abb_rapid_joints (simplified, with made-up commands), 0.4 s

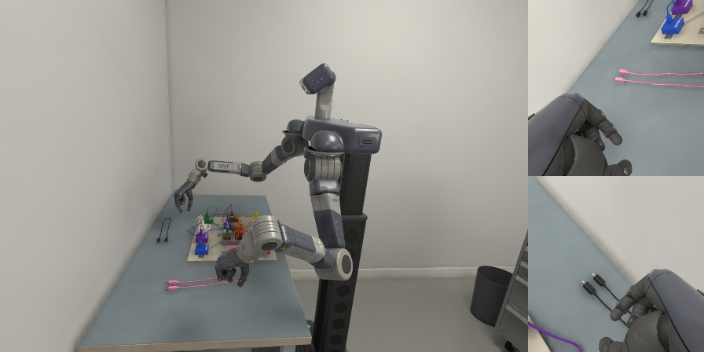R joints 48 55 -62 63 71 -65 -22, 600 -257 925, -10 19 -98, 90 45 -1, 11, tips 15 28 124, 15 65 125, 6 43 74, -10 40 66, -21 39 59. L joints 91 31 -52 102 65 -103 -47, 360 367 964, -8 -11 -99, -82 57 0, 9, tips 14 -30 124, 15 -64 125, 6 -44 74, -10 -40 66, -21 -39 60. Torso joints 649. Base. Camera 383 1079 1485, -12 -95 -27, -99 11 5
T_ROB_R: MoveAbsJ [47.6,54.8,-62.3,63.1,71.3,-64.7,-22.2], v10, fine, tool0;
T_ROB_R: g_MoveTo 11.1;
T_ROB_R: Set_thumb [14.8,28.0,124.3];
T_ROB_R: Set_index [15.0,65.1,125.2];
T_ROB_R: Set_middle [5.9,43.1,73.8];
T_ROB_R: Set_ring [-9.7,40.1,65.9];
T_ROB_R: Set_little [-21.1,39.3,59.5];
T_ROB_L: MoveAbsJ [90.7,31.0,-52.1,102.1,64.9,-103.5,-46.6], v10, fine, tool0;
T_ROB_L: g_MoveTo 9.3;
T_ROB_L: Set_thumb [14.4,-29.7,124.0];
T_ROB_L: Set_index [15.4,-64.3,125.0];
T_ROB_L: Set_middle [6.1,-43.7,74.1];
T_ROB_L: Set_ring [-9.7,-40.0,66.2];
T_ROB_L: Set_little [-21.4,-39.0,59.7];
Set_torso [648.9];
Set_base [0.0,0.0,0.0];

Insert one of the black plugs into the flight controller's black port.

T_ROB_R: MoveAbsJ [34.6,52.6,-61.2,52.9,58.2,-48.9,2.8], v300, fine, tool0;
T_ROB_R: g_MoveTo 11.0;
T_ROB_R: Set_thumb [15.0,28.0,124.3];
T_ROB_R: Set_index [16.0,65.1,125.2];
T_ROB_R: Set_middle [6.2,43.4,73.6];
T_ROB_R: Set_ring [-9.8,40.0,65.8];
T_ROB_R: Set_little [-20.7,38.9,59.1];
T_ROB_L: MoveAbsJ [90.8,31.0,-52.0,102.2,65.0,-103.6,-46.5], v10, fine, tool0;
T_ROB_L: g_MoveTo 9.1;
T_ROB_L: Set_thumb [14.7,-30.3,123.9];
T_ROB_L: Set_index [14.8,-64.0,124.8];
T_ROB_L: Set_middle [5.7,-43.9,73.8];
T_ROB_L: Set_ring [-9.7,-40.0,66.3];
T_ROB_L: Set_little [-21.2,-39.0,59.8];
Set_base [0.1,-0.1,0.0];
